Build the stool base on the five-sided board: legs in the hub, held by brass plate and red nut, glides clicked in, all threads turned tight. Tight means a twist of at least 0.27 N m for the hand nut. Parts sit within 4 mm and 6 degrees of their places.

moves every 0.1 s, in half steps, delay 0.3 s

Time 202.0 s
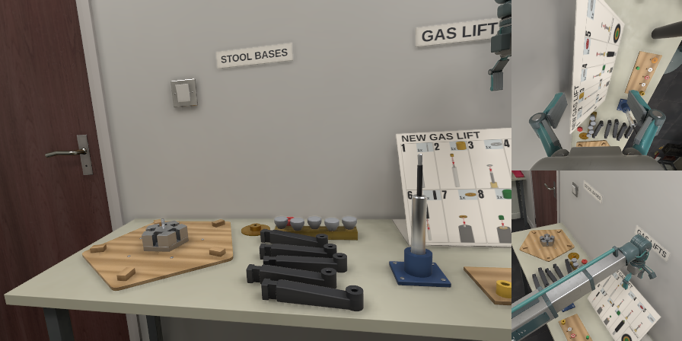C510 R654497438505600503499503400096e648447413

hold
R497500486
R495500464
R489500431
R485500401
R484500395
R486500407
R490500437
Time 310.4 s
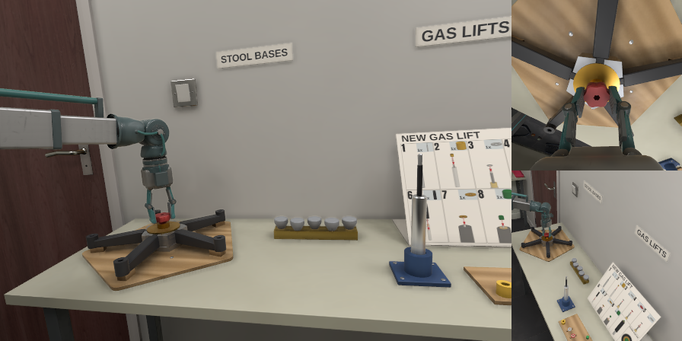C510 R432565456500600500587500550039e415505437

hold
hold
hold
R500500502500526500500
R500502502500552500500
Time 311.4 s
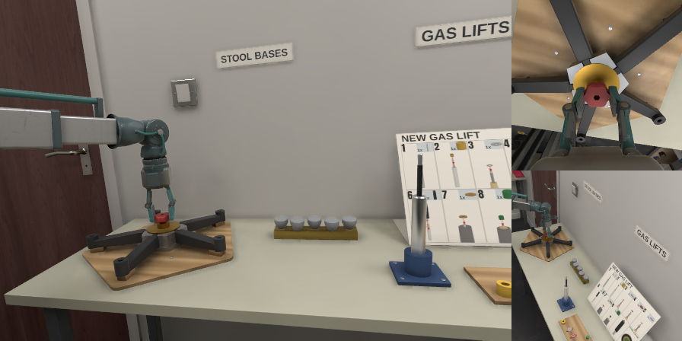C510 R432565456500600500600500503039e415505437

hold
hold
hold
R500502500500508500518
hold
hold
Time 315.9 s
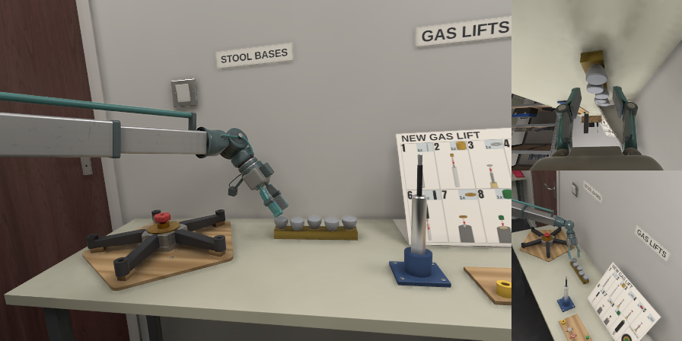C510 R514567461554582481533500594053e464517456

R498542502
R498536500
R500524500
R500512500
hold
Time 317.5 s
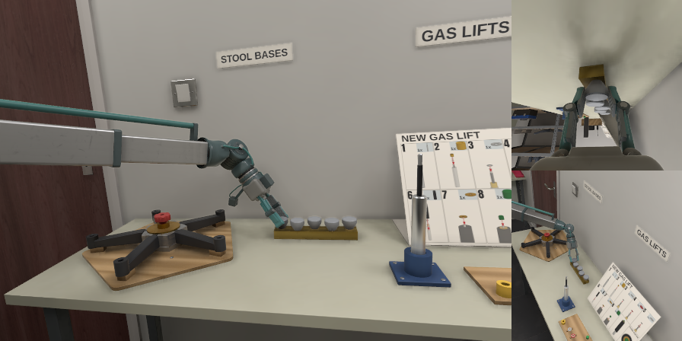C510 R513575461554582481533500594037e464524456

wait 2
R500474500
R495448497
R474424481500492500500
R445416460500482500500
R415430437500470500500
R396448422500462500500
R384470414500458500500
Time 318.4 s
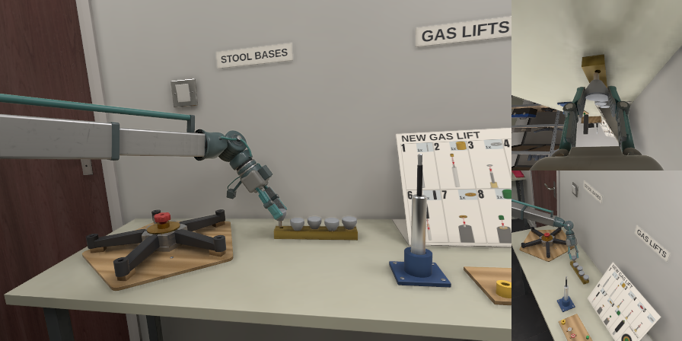C510 R512567460554582482532500595037e463518455

R381484411500458500500
R379492409500458500500
R381500411500458500500
R396508424500464500500
R417514440500472500500
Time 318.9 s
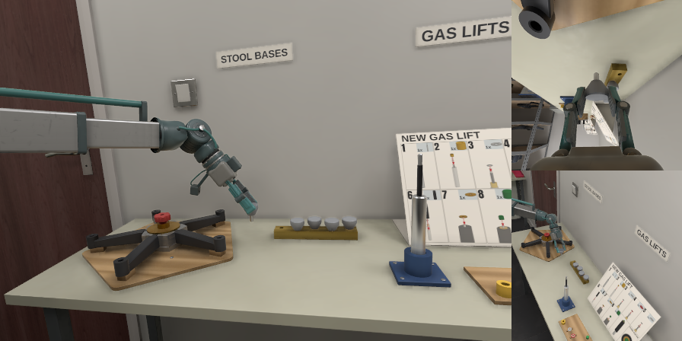C510 R491558445557582497506500600037e442509434

R448512463500482500500
hold
hold
hold
hold
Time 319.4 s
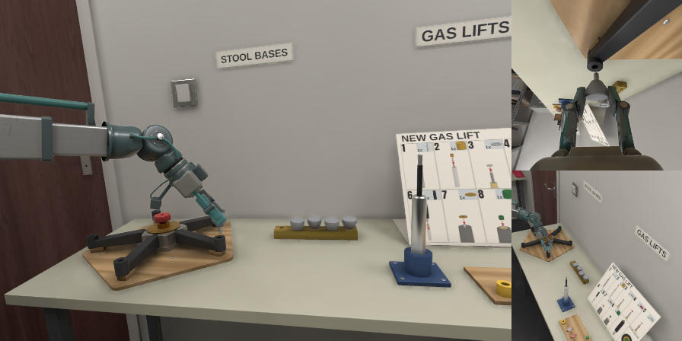C510 R473560432557582509485500599037e422509412

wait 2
R500510500
R500520500
R500530502
R500534502
R500534502
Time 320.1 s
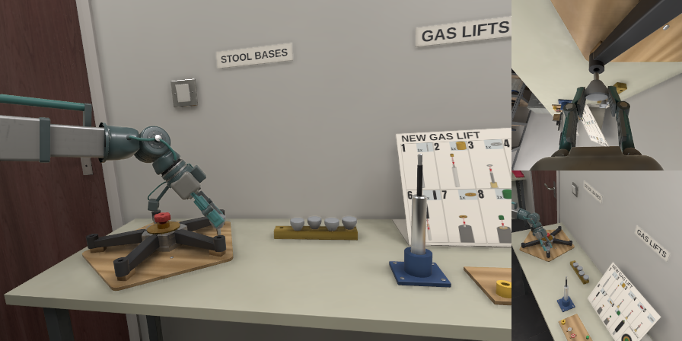C510 R473561431557582509484500599037e421510411

R500536500
R500532500
R500528500
R500530500
hold
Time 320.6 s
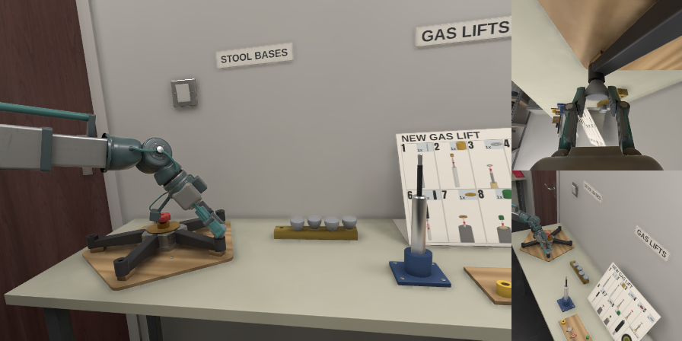C510 R473567432557582509484500599037e421515412

hold
hold
hold
R502510500
R502498500
R502496500
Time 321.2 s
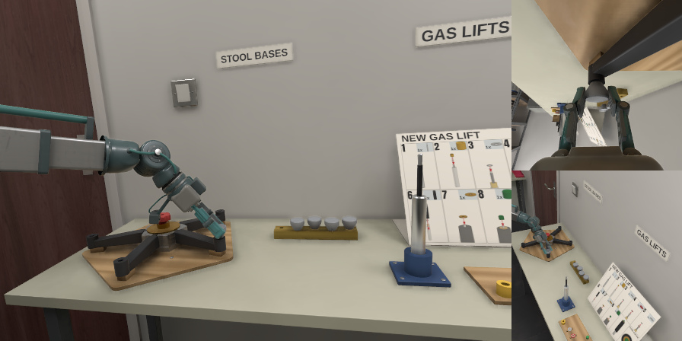C510 R473568432558581510484499599037e421517411

hold
hold
hold
R500498500
hold
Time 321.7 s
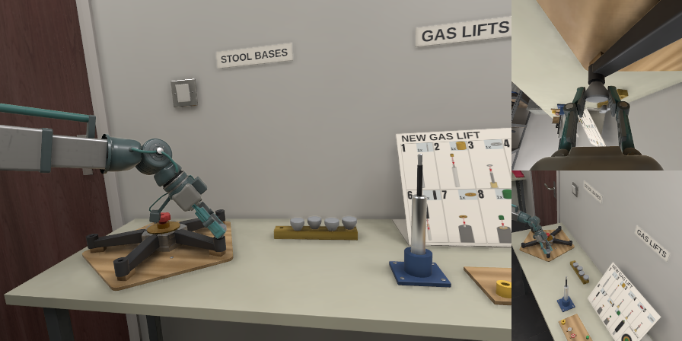C510 R473567432557582509484500599037e421516411

R500498500
R500486500
R500474500
R500466500
R500466500
R500476500
hold
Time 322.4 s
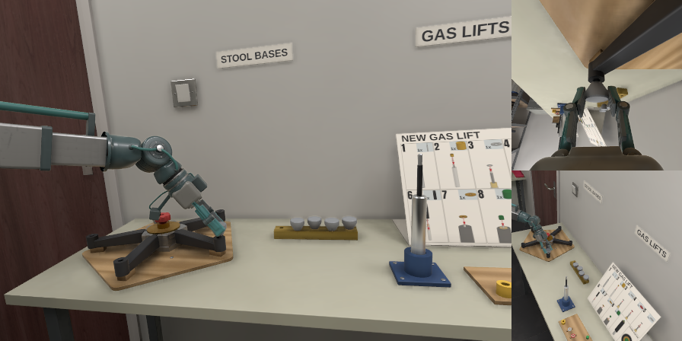C510 R473565432557582509484500599037e421514411

hold
hold
hold
hold
hold
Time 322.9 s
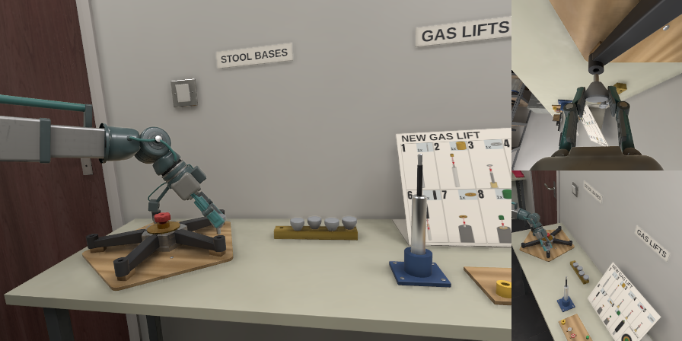C510 R473561432557582509484500599037e421510411

R498510500499500496500
R498518500
R498528500499500494500
R500534500
R500536500
R500538500500500500500
R500534500
R500528500
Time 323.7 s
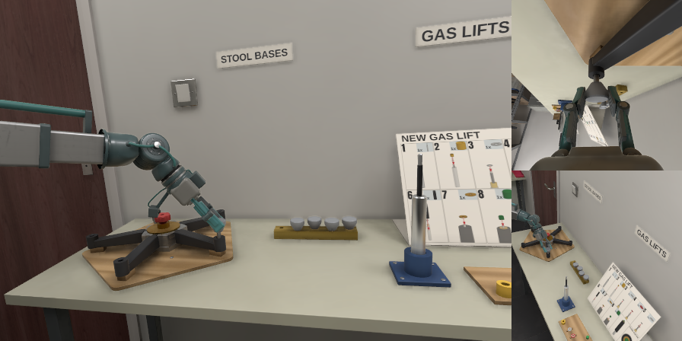C510 R473564432559580509485500599037e420514412

R500528500
hold
R500528500
hold
hold
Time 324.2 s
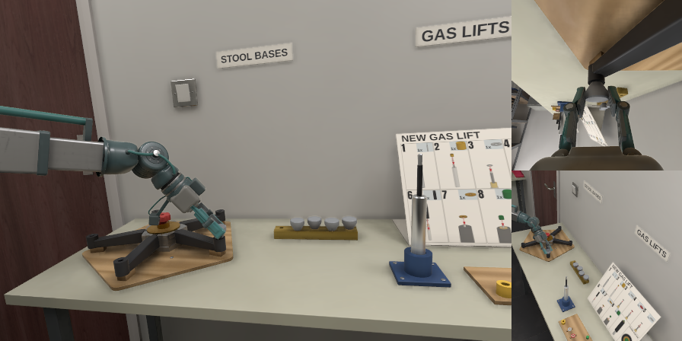C510 R473568432560579510484500599037e420517411

hold
R500530500
R500534500
hold
R502532500
hold
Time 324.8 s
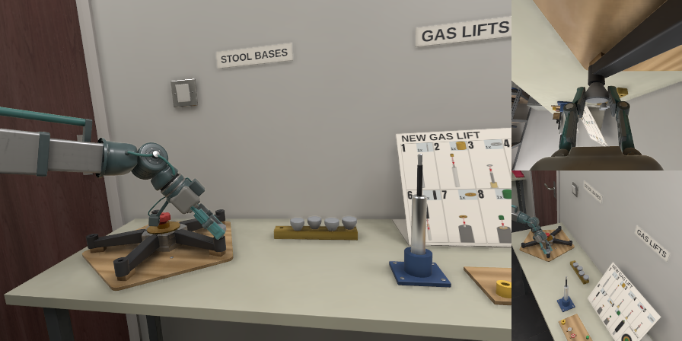C510 R472568432561579510484500599037e419518411

hold
R500514500
R500504500
R500502498
hold
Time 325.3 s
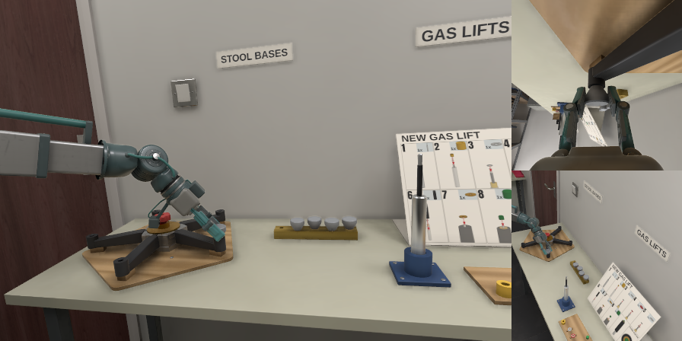C510 R472569432560579510484500599037e419519411

hold
hold
R498502500500500502513
hold
hold
hold
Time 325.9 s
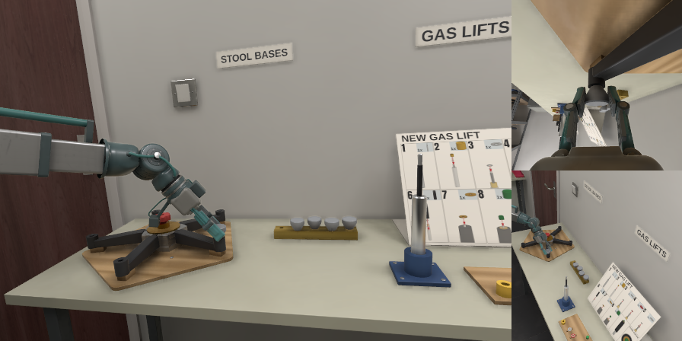C510 R472569432559580509484500599037e420518411

hold
hold
R500490500
R500470500
R502454500
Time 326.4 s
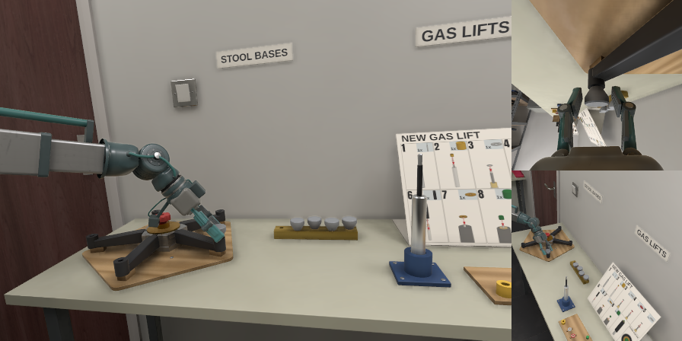C510 R472569432559580509484500599050e420518411

R506446501
R508454500
R508472500
hold
hold
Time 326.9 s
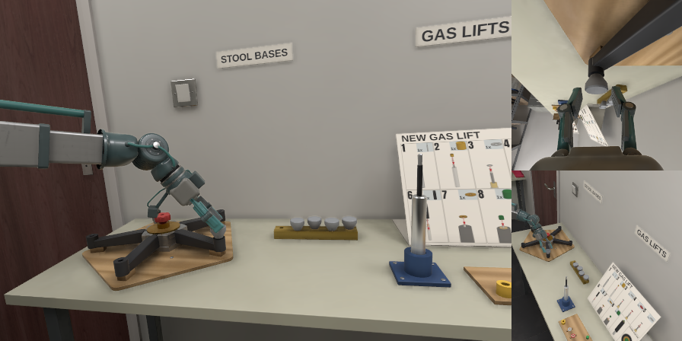C510 R473563432558581509484500599050e420513411

R500500500500500500460
R500500500500500500460
R500500500500500500460
hold
R500500500500500500460
R500500500500500500471
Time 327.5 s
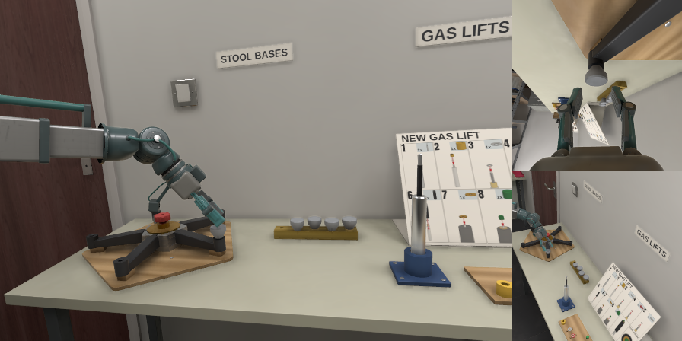C510 R473560432558581509484500599049e421510411

hold
hold
R500504500
R500510500
R500518500
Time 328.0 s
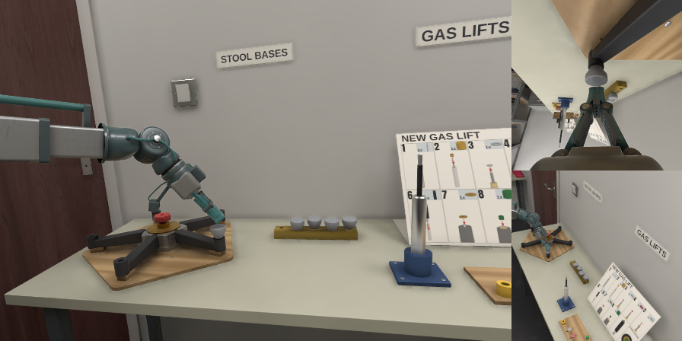C510 R473560432558581509484500599000e421510411

R502520500
R504522501
R504522501
R506528501
R506532501
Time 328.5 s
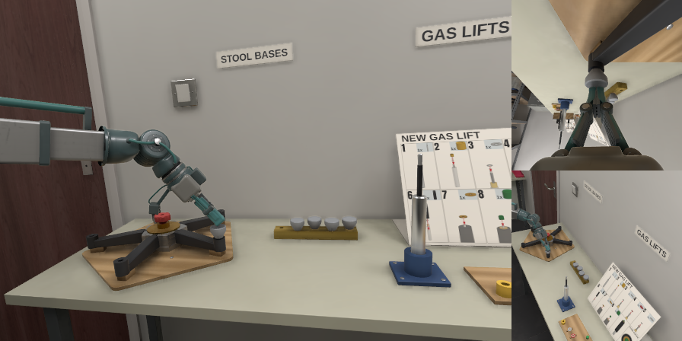C510 R473562432558581509484500599000e421512411

R506534501
hold
R506534501
hold
hold
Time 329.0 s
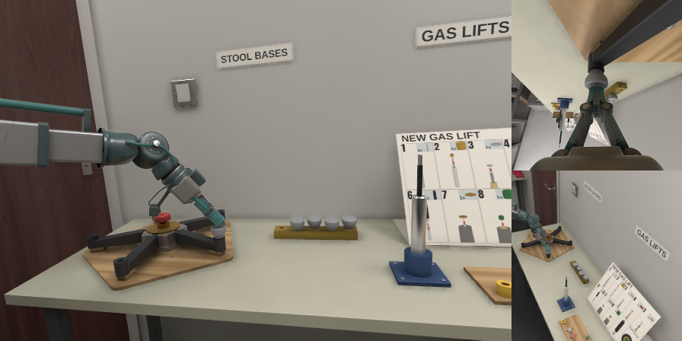C510 R473562432560579510484499599000e421513411

R508512500
R513492504497500505540
R538476515496496503540
R567464530498490500540
R591468542500484500540
R605488551500480502540
R616506555500476502528
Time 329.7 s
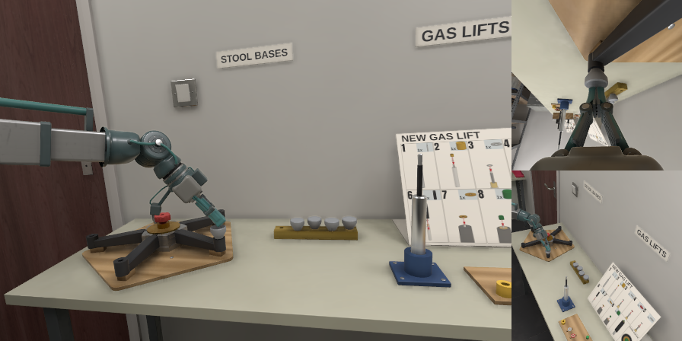C510 R475562432558581509484500599002e422512412

R621518558500476502500
R621522556500476502500
R621526558500476500500
R621528556500476500500
R616530555500476500500
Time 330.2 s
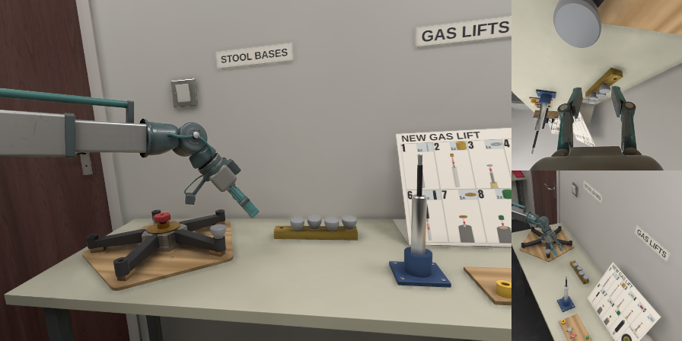C510 R495559442556581517471500596053e443510418

R598528546500480502500
R578526536500486502500
R547518522500492500500
R523510512
hold
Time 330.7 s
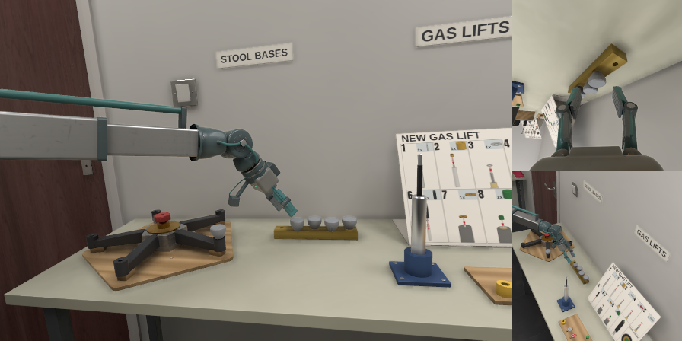C510 R518565453552582525456500590053e468515425

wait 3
R500500500
hold
hold
R500514500
R498528502500498500500
R498540502
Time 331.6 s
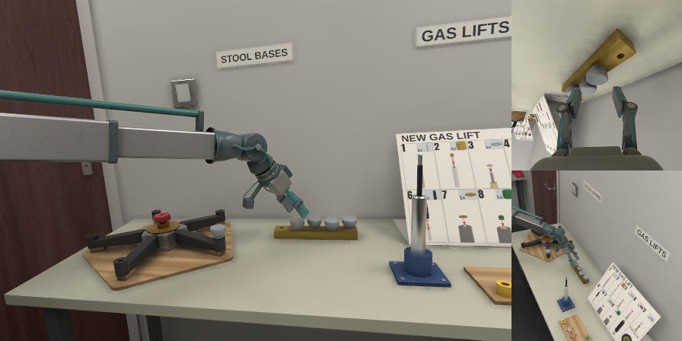C510 R524567455551582527453500588053e474517427

R500542502
R500534500
R500522500
R500512500
hold
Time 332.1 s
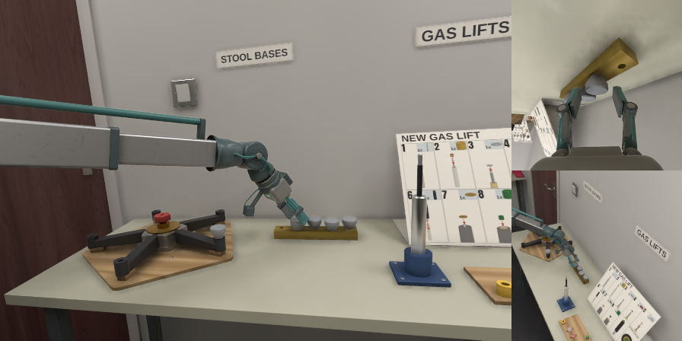C510 R524573456551582527452500588053e474521427

hold
R500502500500500502460
R500500500500500502460
R500500500500500500460
R500500500500500500460
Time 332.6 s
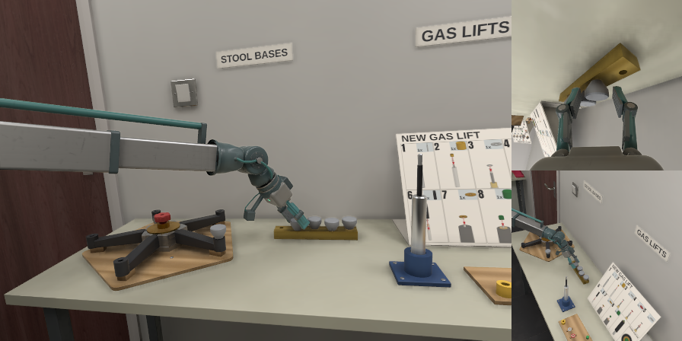C510 R524575456551582527452500588053e475524427

R500500500500500500461
hold
hold
hold
hold
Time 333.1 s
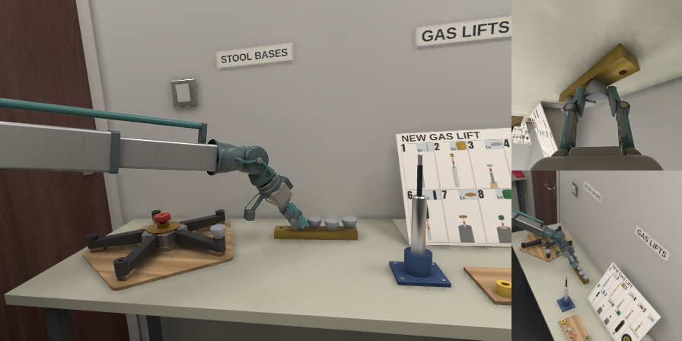C510 R524575456550582528452500588037e475524427

hold
R500474500
R494448503
R467424519
R434418537
R398434554
R380452566
R369470572
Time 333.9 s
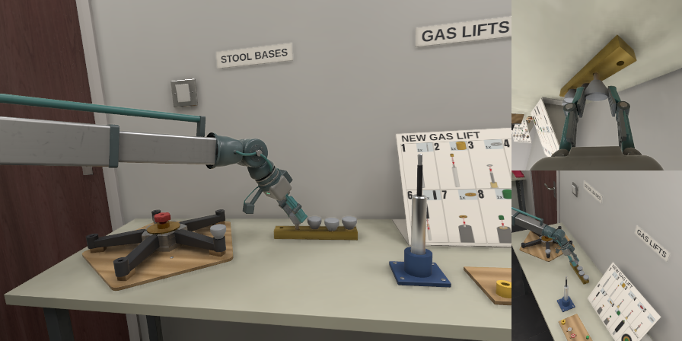C510 R523569456550582528452500588037e474518428

R366482575
R366490575
R364494575
R364498575
R368502574
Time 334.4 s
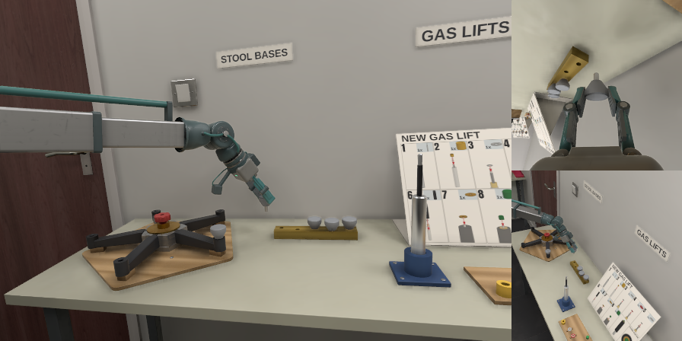C510 R501559469550582527452500588037e453509438

R384508565
R408514550
R443514531
R470508516
hold
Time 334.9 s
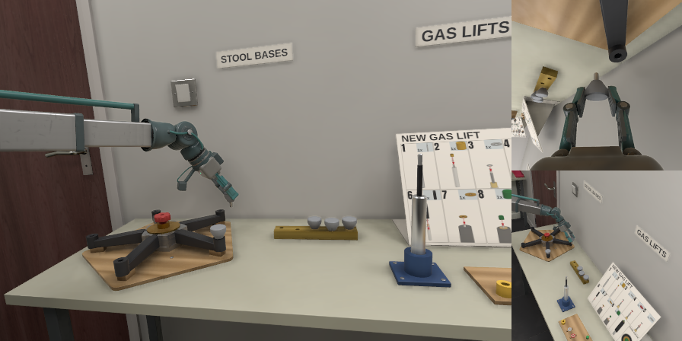C510 R475559483550582527452500588037e429509450

hold
hold
hold
hold
R498510500
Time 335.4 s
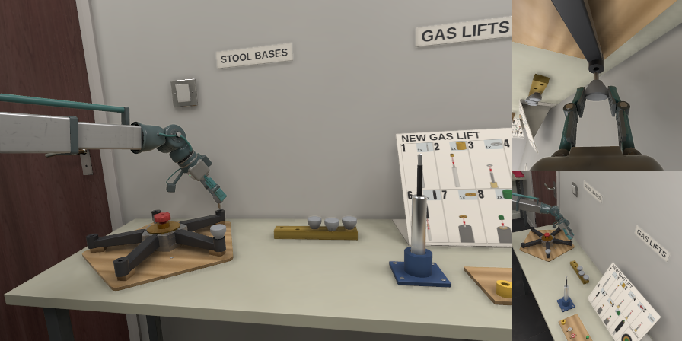C510 R467560487550582528452500588037e423510453

R498520500
R498530500
R500534500
R500536502
R502536502
R503532504
R505528503
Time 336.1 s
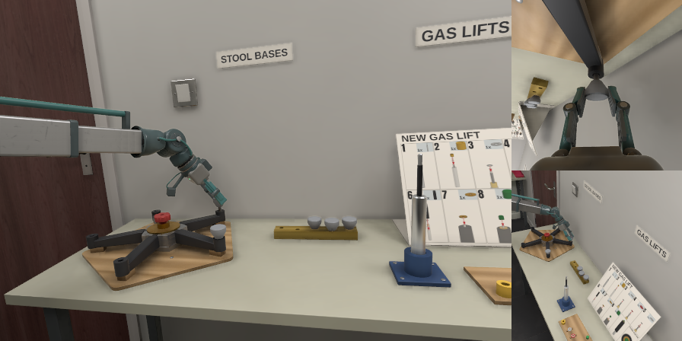C510 R467564487550582528452500588037e423514453

R505530503
hold
hold
hold
hold
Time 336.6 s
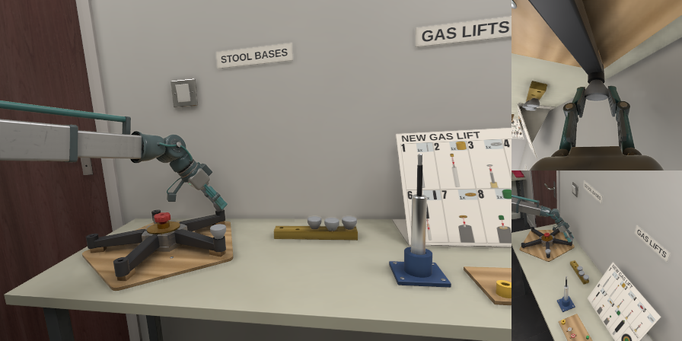C510 R467567487551581528452500588037e423517453

R502516502
R500504500
R500502500
hold
hold
hold
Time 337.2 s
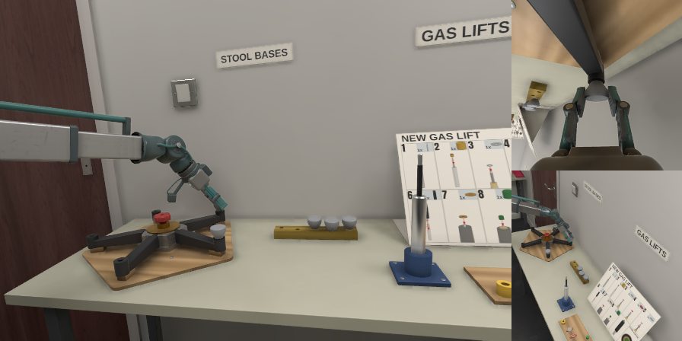C510 R467567487551581528452500588037e422517453

R500504498500500502512
hold
hold
R500502500
hold
hold
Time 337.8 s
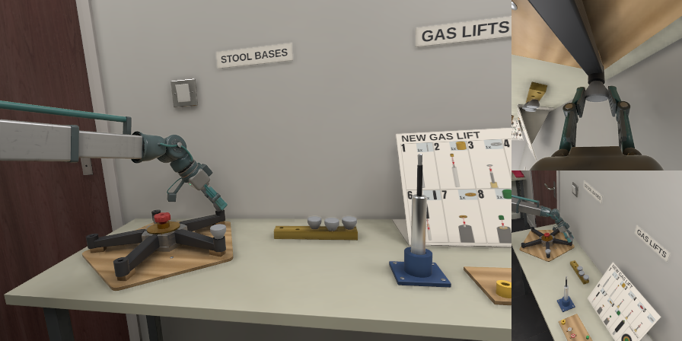C510 R467568487550582528452499588041e423517453

R500492500
R500478500
R502464500
R504458501
R507464503
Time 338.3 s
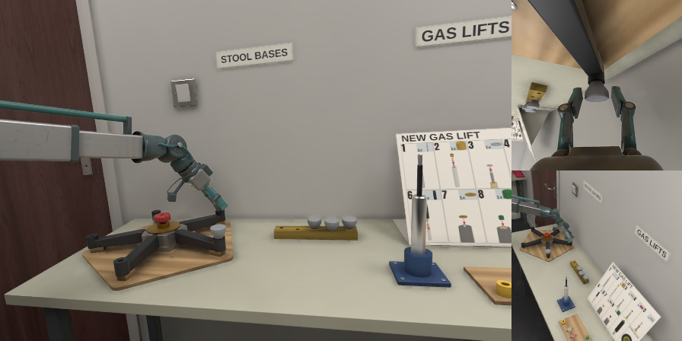C510 R467567487550582528452499588049e423516453

R505476503
R502488502
hold
R500500500500500500460
R500500500500500500460
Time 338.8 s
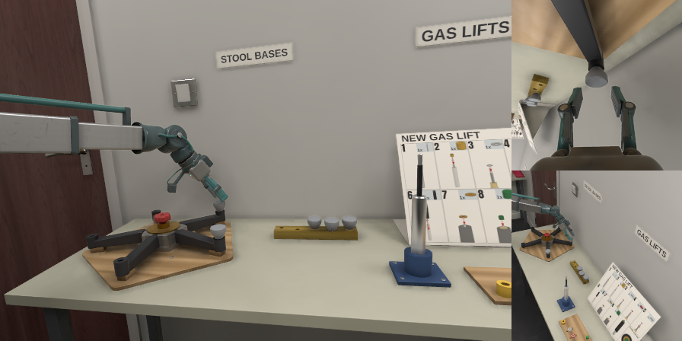C510 R468560488550582528452499588049e424511453

R500500500500500500460
R500500500500500500460
hold
hold
hold
